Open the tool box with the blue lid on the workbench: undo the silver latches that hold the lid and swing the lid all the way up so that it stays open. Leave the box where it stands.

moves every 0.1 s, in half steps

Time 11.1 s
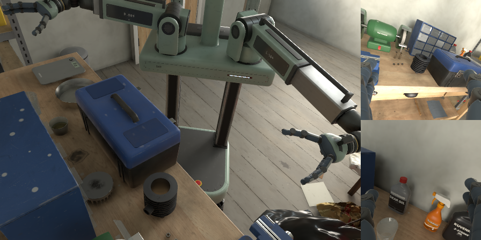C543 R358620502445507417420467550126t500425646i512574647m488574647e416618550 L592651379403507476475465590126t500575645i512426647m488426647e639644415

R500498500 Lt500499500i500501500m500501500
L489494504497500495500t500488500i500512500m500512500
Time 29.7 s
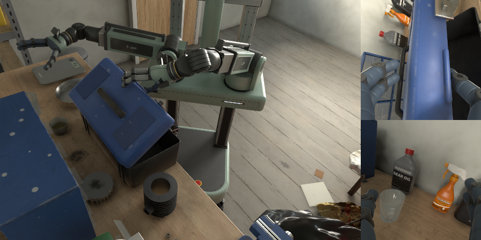C543 R358657502445507417420467550126t500425646i512574647m488574647e416655550 L467641439417554510553574541065t500543646i512461646m488461647e532621451

L434430455491474470500t500470494i500522496m500522496
L431436452489472468500t500474493i500519496m500519496
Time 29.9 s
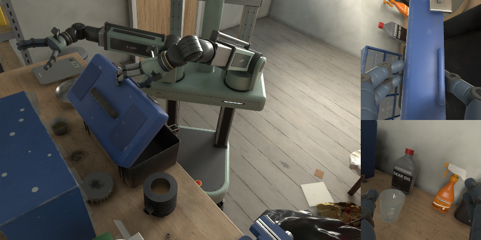C543 R358657502445507417420467550126t500425646i512574647m488574647e416655550 L462636435421561504557570543043t500530643i512469645m488469645e525613450

L424446447489472470500t500507502i500494502m500494502
L420454444487474469500t500510503i500494502m500494501
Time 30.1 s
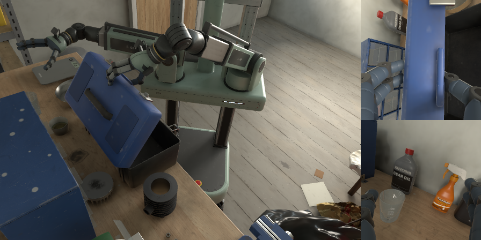C543 R358657502445507417420467550126t500425646i512574647m488574647e416655550 L456632431427568496559566546046t500531644i512468646m488468646e517605449

L413464439486476473500t500512503m500494501
L411474437484476475500t500504501i500500501m500500501
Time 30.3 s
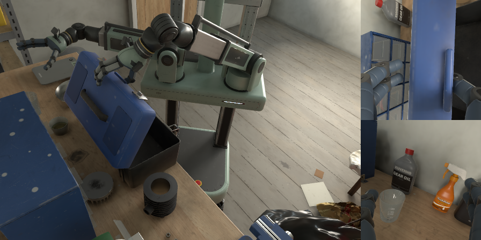C543 R358657502445507417420467550126t500425646i512574647m488574647e416655550 L450630426432573489561563547057t500538646i512464647m488464647e508599448

L413484439483478479500t500500501i500503500m500502500
L418494442483480481500t500501500i500505500m500504500
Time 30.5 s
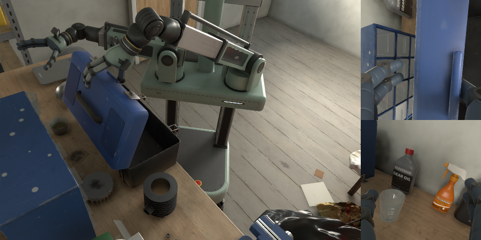C543 R358657502445507417420467550126t500425646i512574647m488574647e416655550 L443629421438576482562562548055t500538646i512466647m488466647e499595446

L427504450480482487500t500491498i500507498m500507498
L436514455479482492500t500482496i500512497m500512497
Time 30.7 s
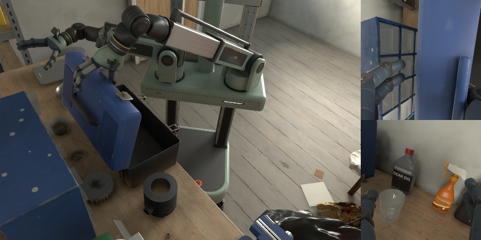C543 R358657502445507417420467550126t500425646i512574647m488574647e416655550 L437629416442578476562561548047t500534645i512470646m488470646e491594445

L445522463478484498500t500481495i500512497m500512497
L453526468477486502500t500505501i500493501m500493501
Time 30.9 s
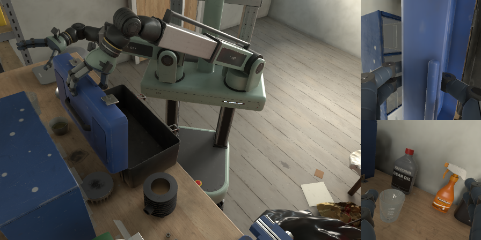C543 R358657502445507417420467550126t500425646i512574647m488574647e416655550 L433631413444577469561564548028t500522642i512476645m488477644e485595446

L455528468479488505500i500489502
L455526468481490507500t500511503m500491502
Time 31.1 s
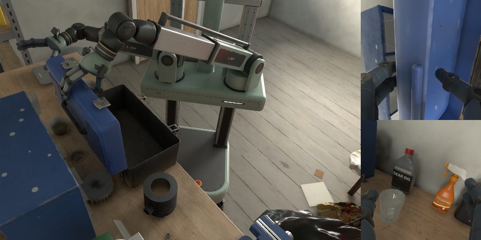C543 R358657502445507417420467550126t500425646i512574647m488574647e416655550 L429633411444574463558567546049t500533645i512467647m488468646e482598447

L457526467485492508500t500508501i500490501m500493501
L460524469487494508500t500506500i500491500m500494500
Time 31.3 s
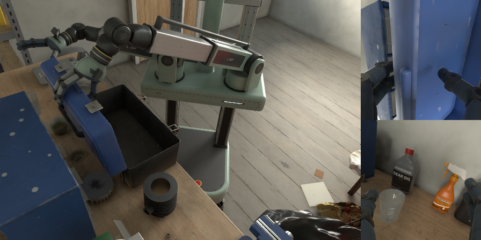C543 R358657502445507417420467550126t500425646i512574647m488574647e416655550 L426635408444571458556570544056t500536646i512462647m488464647e479601447

L466524472t500506500i500494500m500493500
L473522477495498505500i500499500
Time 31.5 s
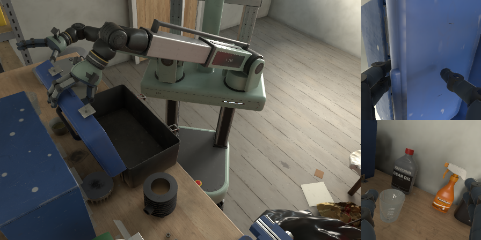C543 R358657502445507417420467550126t500425646i512574647m488574647e416655550 L423637405443570456555572543064t500539646i512458647m488459647e476604446

L482514485i500502500
hold
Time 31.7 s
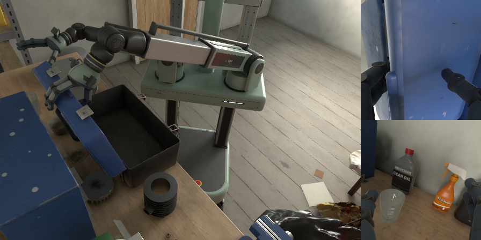C543 R358657502445507417420467550126t500425646i512574647m488574647e416655550 L421638404443569456554572543065t500540646i512459647m488459647e475606445

Lm500502500
hold
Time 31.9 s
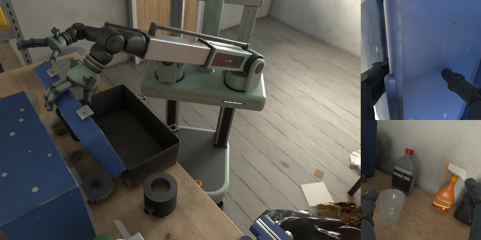C543 R358657502445507417420467550126t500425646i512574647m488574647e416655550 L421639404443569456554573543064t500540646i512460647m488460647e475606445

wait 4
L505496497
hold
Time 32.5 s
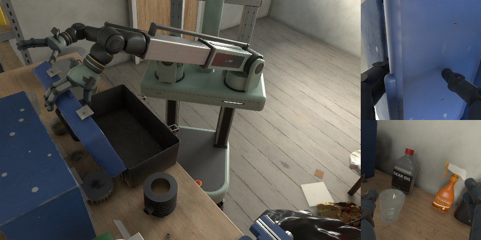C543 R358657502445507417420467550126t500425646i512574647m488574647e416655550 L421639404443569456554573542063t500541646i512460647m488460647e475607445

hold
L502498498
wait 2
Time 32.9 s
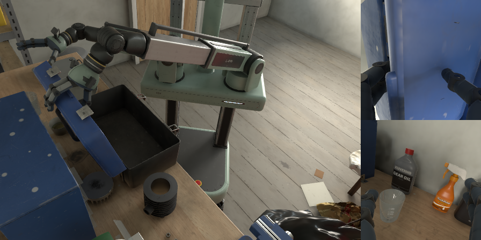C543 R358657502445507417420467550126t500425646i512574647m488574647e416655550 L421638404443569456554573542063t500541646i512460647m488460647e475606445

L504482501t500512500i500488500m500488500
L508462503t500524500i500477500m500476500
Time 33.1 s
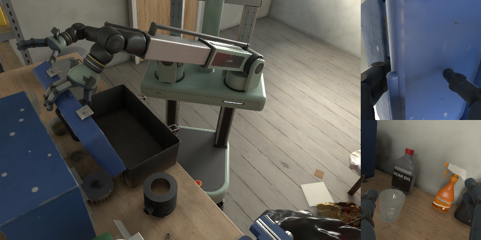C543 R358657502445507417420467550126t500425646i512574647m488574647e416655550 L421638404443569456554573542075t500546646i512455648m488455647e475606445

L518444511t500534499i500471500m500471500
L533434522t500524500
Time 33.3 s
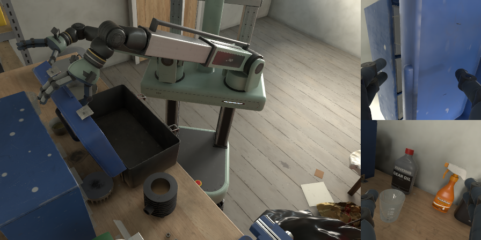C543 R358657502445507417420467550126t500425646i512574647m488574647e416655550 L422633405443569456554573542116t500568646i512435648m488435648e475603445

L553428537503500496500t500514499i500486499m500486499
L571428550505500493500t500503499i500494499m500494499
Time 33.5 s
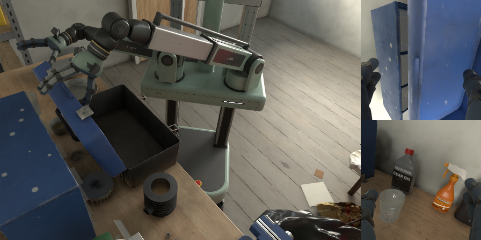C543 R358657502445507417420467550126t500425646i512574647m488574647e416655550 L426628408443569456554572543126t500576646i512427647m488427647e478598447

L589430563511500484500
L603438574516500478500
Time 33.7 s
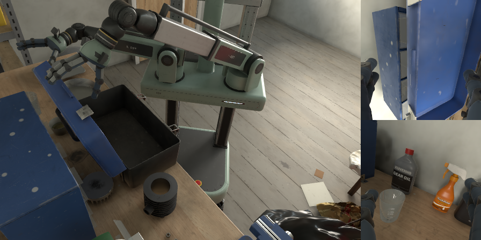C543 R358657502445507417420467550126t500425646i512574647m488574647e416655550 L433623413446573458557569545126t500575645i512426647m488426647e482593451

L613450579521500473500
L614462582521500471500
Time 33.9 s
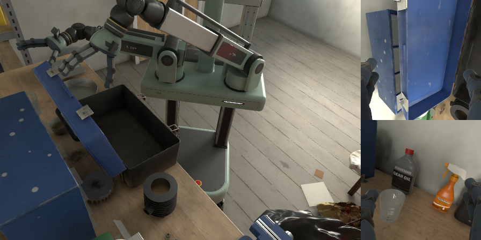C543 R358657502445507417420467550126t500425646i512574647m488574647e416655550 L441619420451578462562562548126t500575645i512426647m488426647e487586454

L603472574518500475500
L587482561515500480500
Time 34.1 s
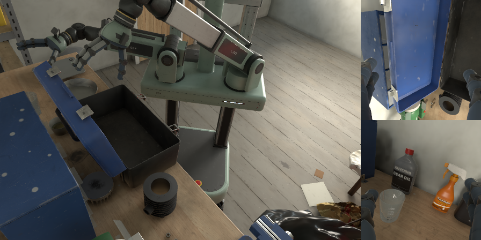C543 R358657502445507417420467550126t500425646i512574647m488574647e416655550 L449617426456583466566556551126t500575645i512426647m488426646e491582458

L558488540510500487500
L533494522
